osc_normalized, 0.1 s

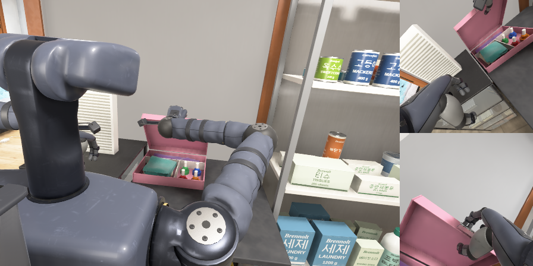R 703 -64 261, 77 -1 -63, 63 0 77, 41, tips 15 20 124, 23 76 126, 6 76 125, -10 40 66, -21 39 60. L 432 184 168, 6 0 -100, -100 0 -6, 48, tips 15 -15 124, 24 -78 125, 6 -79 125, -9 -40 65, -21 -39 60. Base. Camera -225 -211 545, 94 3 -33, 7 -99 9

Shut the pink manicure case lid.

[-0.020, 0.005, -0.034, 0.000, 0.000, 0.000, 0.15, 0.000, 0.000, 0.000, 0.000, 0.000, 0.000, 0.000, 0.000, 0.000, 0.000, 0.000, 0.000, 0.000, 0.000, 0.000, 0.000, 0.000, 0.000, 0.000, 0.000, 0.000, 0.01, 0.000, 0.000, 0.000, 0.000, 0.000, 0.000, 0.000, 0.000, 0.000, 0.000, 0.000, 0.000, 0.000, 0.000, 0.000, 0.000, 0.000, 0.000]
